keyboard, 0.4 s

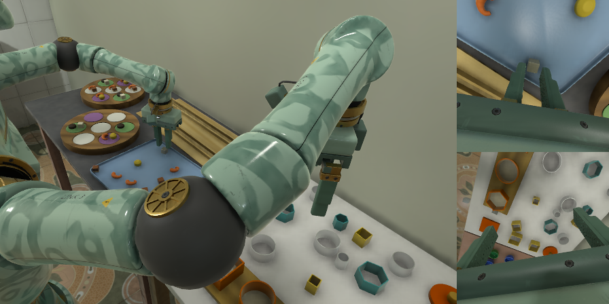R 158 339 391, 0 100 0, 13 0 99, 110. L -174 591 839, 0 100 0, -94 0 35, 22. Base. Camera 634, 3 59 81, 100 -5 0

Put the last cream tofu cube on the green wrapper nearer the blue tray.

L> a1 f18 w1 e1
